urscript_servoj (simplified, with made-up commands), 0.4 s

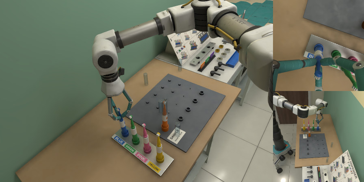R joints 76 85 -85 96 -93 81 63, 423 -482 995, 0 0 -100, -63 78 0, 6, tips 0 -11 197, 8 5 197, -7 4 197. Torso joints 468. Base. Camera 283 50 1610, 8 -74 -67, -99 0 -11
servoj([1.3277, 1.4804, -1.4870, 1.6801, -1.6148, 1.4105, 1.0923])
rq_move(246)
set_thumb([0.000, -0.011, 0.197])
set_index([0.008, 0.005, 0.197])
set_middle([-0.007, 0.004, 0.197])
set_torso([0.468])
set_base([0.000, 0.000, 0.0000])

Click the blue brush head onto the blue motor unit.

servoj([1.3267, 1.4827, -1.4845, 1.6793, -1.6135, 1.4193, 1.0884])
rq_move(230)
set_thumb([0.000, 0.007, 0.190])
set_index([-0.016, -0.009, 0.186])
set_middle([0.017, -0.010, 0.185])
